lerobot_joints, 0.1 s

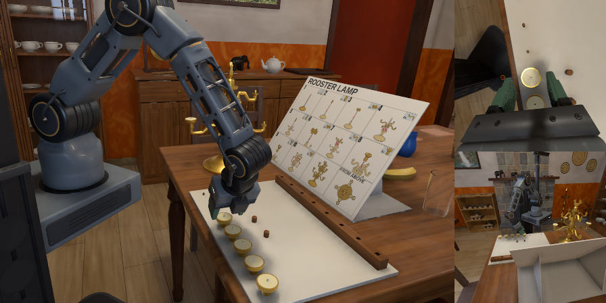R joints 83 37 108 26 59 -150, 178 -366 828, 33 38 -86, 76 -65 0, 55. Torso joints 454. Base. Camera -406 -669 1211, 83 44 -35, 48 -88 4
{"j1.pos": 82.6, "j2.pos": 37.3, "j3.pos": 107.5, "j4.pos": 25.8, "j5.pos": 59.3, "j6.pos": -150.0, "grip.pos": 59, "t1.pos": 453.9, "forward.pos": 0.0, "left.pos": 0.0, "turn_left.pos": 0.0}

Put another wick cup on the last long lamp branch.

{"j1.pos": 82.5, "j2.pos": 38.2, "j3.pos": 107.5, "j4.pos": 26.1, "j5.pos": 58.5, "j6.pos": -150.3, "grip.pos": 59, "t1.pos": 453.9, "forward.pos": 0.0, "left.pos": 0.0, "turn_left.pos": 0.0}
